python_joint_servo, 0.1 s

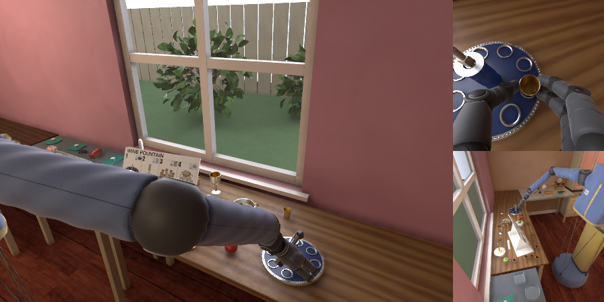R joints 80 80 -119 85 -20 -20 -152, 718 -871 51, 52 -30 -80, -47 -88 3, 28, tips 0 -26 176, 15 26 178, -15 25 178. Torso joints 868. Base. Camera -63 -1069 898, 75 49 -44, 53 -85 -4
arm.servo_j([1.405, 1.396, -2.085, 1.491, -0.344, -0.357, -2.649])
arm.gripper.move(0.028)
arm.move_thumb(0.000, -0.026, 0.176)
arm.move_index(0.015, 0.026, 0.178)
arm.move_middle(-0.015, 0.025, 0.178)
torso.move(0.868)
base.move(0.000, 0.000, 0.000)

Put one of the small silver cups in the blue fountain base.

arm.servo_j([1.406, 1.397, -2.085, 1.492, -0.345, -0.357, -2.650])
arm.gripper.move(0.027)
